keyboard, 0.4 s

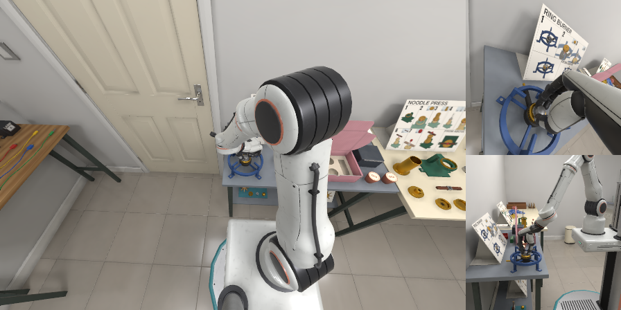R 70 733 522, 4 100 3, 71 -5 71, 19, tips 21 43 176, 34 81 179, 9 85 178, -14 57 93, -30 56 84. Base. Camera 829, 0 81 58, 100 0 0

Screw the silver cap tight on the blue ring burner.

> a1 w1 e11 x17 thumb 1 14 -5 index -1 -8 -4 middle 0 -7 -4 ring 0 0 -5 little 1 1 -5
